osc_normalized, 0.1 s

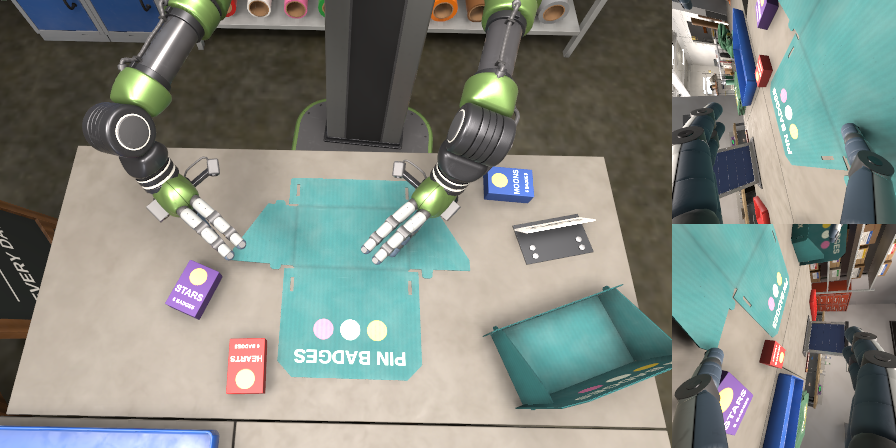R 571 -197 906, 56 75 -36, 21 29 93, 126, tips 0 -78 145, 12 74 147, -12 74 147. L 535 54 882, 69 -57 -46, -35 29 -89, 126, tips 0 74 146, 12 -74 147, -12 -74 147. Base. Camera 787 -6 1596, -37 -4 -93, -11 99 1

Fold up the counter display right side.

[-0.005, 0.046, 0.073, 0.000, 0.000, 0.000, -1.00, 0.000, 0.008, 0.000, 0.000, 0.000, 0.000, 0.000, 0.000, 0.000, 0.000, 0.000, 0.000, 0.000, 0.000, 0.000, -1.00, 0.000, 0.000, 0.000, 0.000, 0.000, 0.000, 0.000, 0.000, 0.000, 0.000, 0.000, 0.000]
